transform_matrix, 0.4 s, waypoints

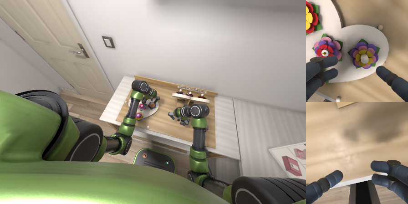R 398 -74 111, 0 0 -100, -17 -99 0, 42, tips 0 -30 130, 12 29 131, -12 29 131. L 496 155 97, 1 5 -100, 46 -89 -4, 61, tips 0 40 139, 12 -39 140, -12 -38 140. Base. Camera 98 19 811, 49 14 -86, 28 -96 0
right matrix: 0.985 -0.171 -0.002 0.398 -0.171 -0.985 -0.001 -0.074 -0.002 0.001 -1.000 0.111; gripper: 0.042; thumb: 0.000 -0.030 0.130; index: 0.012 0.029 0.131; middle: -0.012 0.029 0.131
left matrix: 0.890 0.456 0.013 0.496 0.455 -0.889 0.051 0.155 0.035 -0.040 -0.999 0.097; gripper: 0.061; thumb: 0.000 0.040 0.139; index: 0.012 -0.039 0.140; middle: -0.012 -0.038 0.140
base: 0.000 0.000 0.000

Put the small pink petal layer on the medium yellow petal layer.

right gripper: 0.041; index: 0.012 0.028 0.131
left matrix: 0.937 0.345 0.059 0.633 0.337 -0.935 0.110 0.068 0.093 -0.083 -0.992 0.085; middle: -0.012 -0.039 0.140
